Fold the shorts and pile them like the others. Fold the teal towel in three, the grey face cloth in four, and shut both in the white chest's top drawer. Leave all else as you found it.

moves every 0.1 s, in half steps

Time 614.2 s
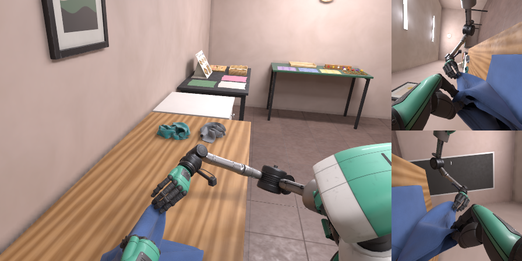C523 R481638424431560459519461410000t515539624i522551626m502549627r488547622l472549609e579649486 L471637378454560565445539426002t518464624i521446627m509447628r487453621l473451609e532664292

R528512496 L527512494
R529512494 L527514494
R529514494 L529514492
R527516494 L529516494
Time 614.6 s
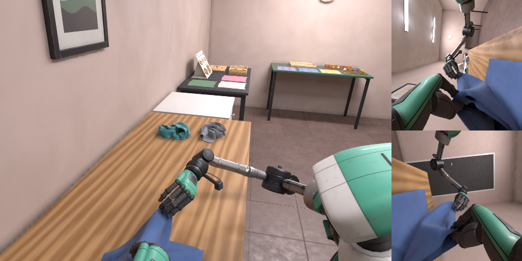C523 R486641423431560459519461410000t515539624i522551626m502549627r488547622l472549609e584651488 L476640377455560566445540427002t518464624i521446627m509447628r487453621l473451609e535667289

R527520494498498500500e527504512 L527520494500502502500
R525524494 L525522494
R527526494 L525526494502502500500
R525526494498498500500 L525526494502502500500
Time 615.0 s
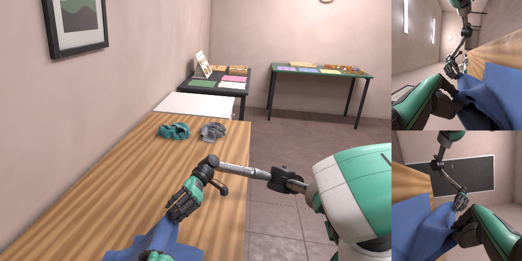C523 R491646422431560458520460410000t515539624i522551626m502549627r488547622l472549609e590652491 L481645376455559567444540427002t518464624i521446627m509447628r487453621l473451609e540671286

R525528494 L527528492
R526530496498498502500 L525528492502502502500
R525530494 L525530494
R525530494 L525532494
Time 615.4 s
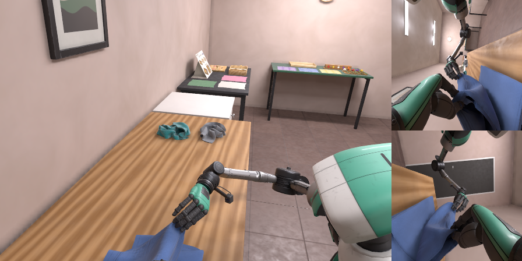C523 R496652421431558457521460411000t515539624i522551626m502549627r488547622l472549609e596654492 L486651374455558568443540428002t518464624i521446627m509447628r487453621l473451609e545676283

R525530494500498500500 L525530494
R525530494 L525530494502502500500
R523530495498498502500 L525528494502502502500
R523528495e528498506 L523528495e529510481
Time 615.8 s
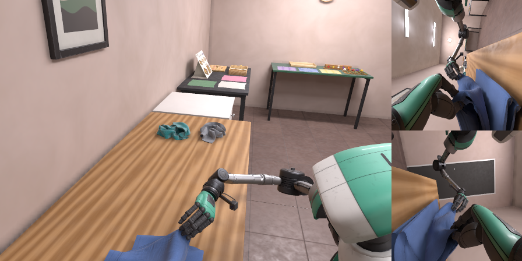C523 R501659420431558456523459412000t515539624i522551626m502549627r488547622l472549609e601656493 L491657373455557569442541429002t518464624i521446627m509447628r487453621l473451609e551679280

R525528494 L523528495
R523528495 L523530493500502500500
R521530495500498502500 L523530493
R520528496 L521528495
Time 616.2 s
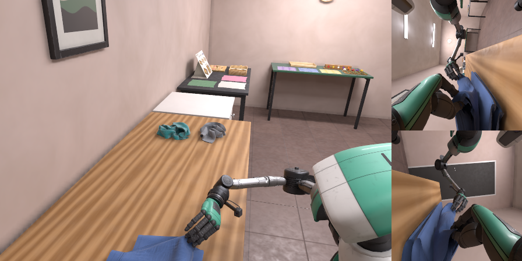C523 R505665419431557456523460412000t515539624i522551626m502549627r488547622l472549609e606655494 L495664372456557570442541430002t518464624i521446627m509447628r487453621l473451609e557681277

R521526495 L520526496500500502500
R521526495498498500500 L520524496
R520526496 L520524496502502502500
R518524496 L520524496502502500500
